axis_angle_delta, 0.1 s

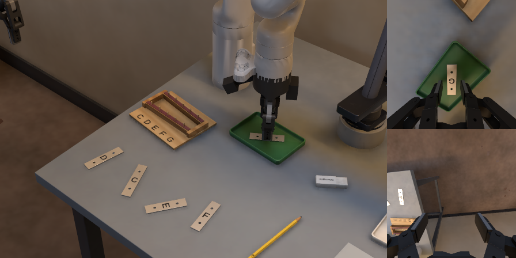R 484 -577 219, 0 0 -100, 0 -100 0, 85. L 159 -128 43, 0 0 -100, -77 -63 1, 35. Camera 969 524 925, -51 -56 -66, -73 69 -1

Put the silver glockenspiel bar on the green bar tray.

right position: 0.0 0.0 0.0
left position: 0.0 0.0 3.2; rotation: 0.95 -0.31 0.06 0.3; gripper: 7.2
